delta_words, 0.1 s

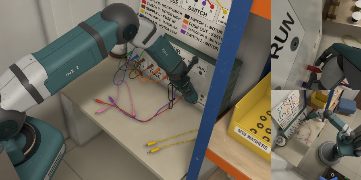R 224 844 867, 3 64 76, 51 65 -57, 11, tips 16 28 107, 18 64 108, 7 44 68. Base. Camera 1717, 1 70 72, 100 -1 0

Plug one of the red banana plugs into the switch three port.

R left 1 up 3 near 4 tipaway 0 close 2t501503499i500500500m499500506 B500500500
